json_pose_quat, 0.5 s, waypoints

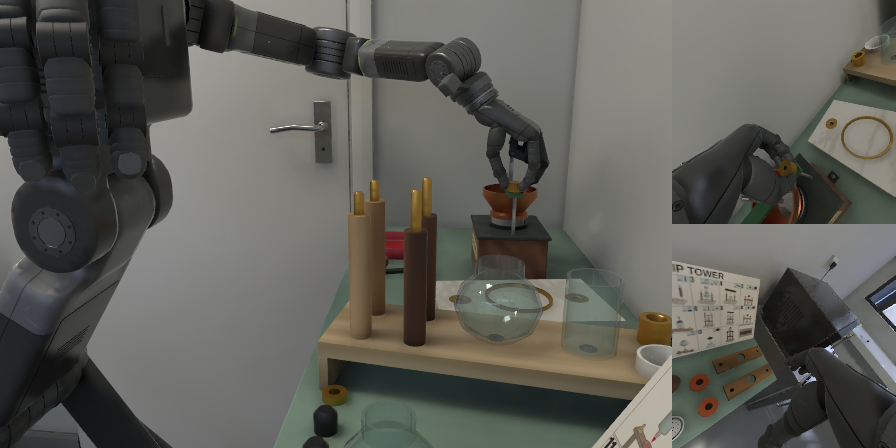R 288 -500 348, 0 0 -100, 50 -87 0, 96, tips 15 -12 123, 21 106 124, 4 106 125, -13 107 122, -28 104 102. L 586 218 185, 4 4 -100, -96 29 -3, 15, tips 16 -33 123, 24 -62 125, 5 -64 125, -10 -41 57, -21 -41 52. Base. Camera 440 -759 377, -15 95 -26, 99 15 -3
{"right": {"position": [0.288, -0.500, 0.348], "rotation": [0.002, -0.966, -0.260, 0.001], "gripper": 0.096, "thumb": [0.015, -0.012, 0.123], "index": [0.021, 0.106, 0.124], "middle": [0.004, 0.106, 0.125], "ring": [-0.013, 0.107, 0.122], "little": [-0.028, 0.104, 0.102]}, "left": {"position": [0.586, 0.218, 0.185], "rotation": [0.029, -0.597, 0.802, 0.004], "gripper": 0.015, "thumb": [0.016, -0.033, 0.123], "index": [0.024, -0.062, 0.125], "middle": [0.005, -0.064, 0.125], "ring": [-0.010, -0.041, 0.057], "little": [-0.021, -0.041, 0.052]}, "base": [0.000, 0.000, 0.000]}

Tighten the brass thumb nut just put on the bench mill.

{"right": {"rotation": [-0.001, -0.966, -0.260, -0.001]}, "left": {"position": [0.586, 0.219, 0.186], "rotation": [0.025, -0.251, 0.968, -0.011], "gripper": 0.001, "thumb": [0.017, -0.051, 0.116], "index": [0.022, -0.051, 0.121], "middle": [0.005, -0.053, 0.121], "ring": [-0.010, -0.043, 0.056]}}
